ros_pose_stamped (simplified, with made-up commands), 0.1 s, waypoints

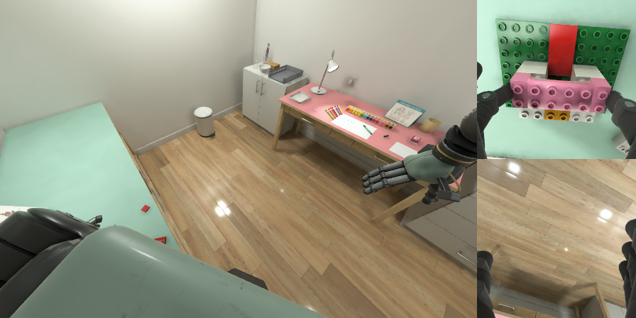R 491 -318 399, 0 0 -100, 0 100 0, 126, tips 0 -75 145, 23 74 147, 0 74 147, -23 74 147. L 81 644 69, 1 1 -100, -47 -88 -1, 89, tips 0 57 145, 23 -78 145, 0 -49 146, -23 -85 142. Base. Head 20 49. Camera 127 26 799, 62 22 -75, 34 -94 0
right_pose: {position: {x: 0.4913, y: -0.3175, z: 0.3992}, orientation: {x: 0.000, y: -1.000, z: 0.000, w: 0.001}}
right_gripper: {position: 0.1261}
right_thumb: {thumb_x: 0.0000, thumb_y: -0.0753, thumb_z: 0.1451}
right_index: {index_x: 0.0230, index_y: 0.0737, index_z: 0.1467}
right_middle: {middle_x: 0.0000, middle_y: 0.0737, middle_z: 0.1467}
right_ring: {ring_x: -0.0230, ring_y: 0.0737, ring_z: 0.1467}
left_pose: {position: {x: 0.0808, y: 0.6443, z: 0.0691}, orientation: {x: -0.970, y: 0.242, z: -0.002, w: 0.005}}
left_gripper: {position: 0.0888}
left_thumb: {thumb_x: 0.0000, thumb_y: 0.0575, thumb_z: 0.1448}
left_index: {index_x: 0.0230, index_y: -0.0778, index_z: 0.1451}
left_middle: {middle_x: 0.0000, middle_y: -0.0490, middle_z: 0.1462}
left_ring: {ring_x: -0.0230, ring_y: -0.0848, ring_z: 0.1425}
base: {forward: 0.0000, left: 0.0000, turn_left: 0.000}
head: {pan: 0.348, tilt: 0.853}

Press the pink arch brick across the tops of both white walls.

right_pose: {position: {x: 0.4912, y: -0.3179, z: 0.3986}, orientation: {x: 0.000, y: -1.000, z: 0.000, w: 0.000}}
right_index: {index_x: 0.0230, index_y: 0.0736, index_z: 0.1468}
right_middle: {middle_x: 0.0000, middle_y: 0.0736, middle_z: 0.1468}
right_ring: {ring_x: -0.0230, ring_y: 0.0736, ring_z: 0.1468}
left_pose: {position: {x: 0.0812, y: 0.6445, z: 0.0668}, orientation: {x: -0.971, y: 0.240, z: -0.001, w: 0.004}}
left_gripper: {position: 0.0749}
left_thumb: {thumb_x: 0.0000, thumb_y: 0.0505, thumb_z: 0.1453}
left_index: {index_x: 0.0230, index_y: -0.0777, index_z: 0.1449}
left_middle: {middle_x: 0.0000, middle_y: -0.0370, middle_z: 0.1457}
left_ring: {ring_x: -0.0230, ring_y: -0.0847, ring_z: 0.1425}
base: {forward: -0.0008, left: 0.0004, turn_left: 0.000}
